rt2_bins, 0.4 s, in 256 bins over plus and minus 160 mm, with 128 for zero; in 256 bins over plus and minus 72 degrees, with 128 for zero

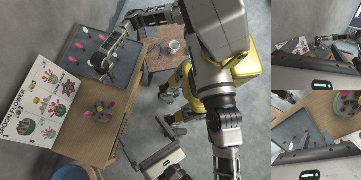R 461 -97 153, -2 2 -100, 66 75 0, 46. L 332 234 578, 43 -89 -16, -90 -40 -19, 110. Base. Camera 356 283 1113, -4 -29 -96, -99 12 0

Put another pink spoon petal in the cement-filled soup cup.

0 132 75 121 128 127 60 148 128 128 128 128 128 128 0 128 128 128
